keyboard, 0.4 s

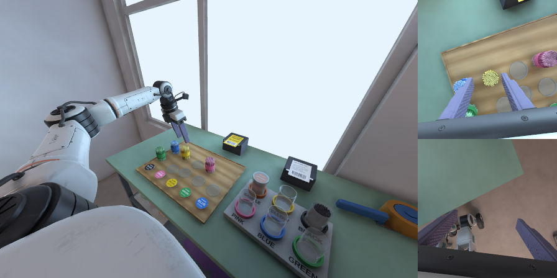R 462 231 -206, 0 100 0, 31 0 -95, 128. L -134 366 620, 19 97 16, 68 -1 -73, 61. Base. Camera 504, 0 52 86, 100 0 0

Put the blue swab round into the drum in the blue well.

L> a56 f17 w42 k2 q2 j2
